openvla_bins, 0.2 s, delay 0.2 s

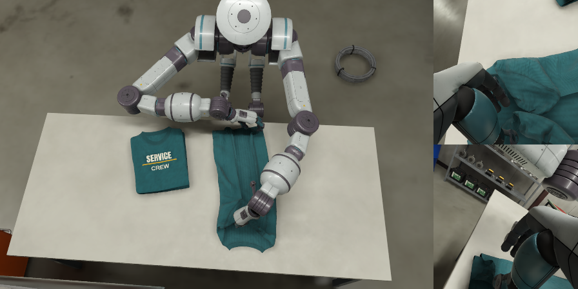R 184 -93 1967, 29 44 85, 94 3 -33, 44, tips 21 26 153, 30 90 154, 6 90 155. L 155 333 1763, 38 25 89, 84 -50 -21, 44, tips 21 -26 153, 30 -91 154, 6 -90 155. Base. Camera 2638, -3 -42 -91

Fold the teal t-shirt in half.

111 146 106 133 136 151 96 128 128 128 128 128 128 128 128 128 135 128 121 121 117 114 96 128 128 128 128 128 128 128 128 128 128 128 128
